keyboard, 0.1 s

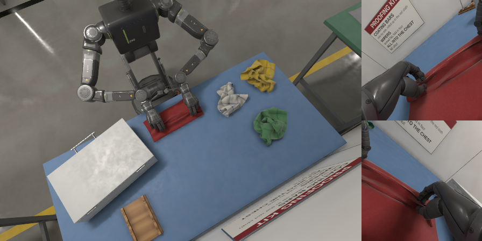R -192 1147 433, 17 93 -32, 44 -37 -82, 12, tips 15 35 124, 23 64 125, 6 60 125, -10 41 64, -22 40 58. L -5 1151 527, 18 93 -33, -44 37 82, 5, tips 15 -40 124, 23 -59 125, 7 -60 125, -10 -41 63, -22 -39 57. Base. Camera 2019, -6 92 38, 100 6 0

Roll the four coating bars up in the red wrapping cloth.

R> a1 x1 middle 0 2 0 L> w1 i1 j1 z3 thumb 0 2 1
